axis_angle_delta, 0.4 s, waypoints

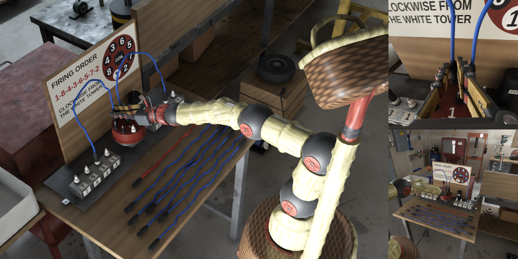R 792 -265 179, 95 -9 -31, -9 -100 0, 16. Base. Camera 52 937 1440, 23 -67 -70, -95 -32 0

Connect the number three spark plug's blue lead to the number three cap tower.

position: -0.7 0.3 -3.4; rotation: 0.05 0.99 -0.11 3.8; gripper: 0.0
base: 0.0 0.0 0.0
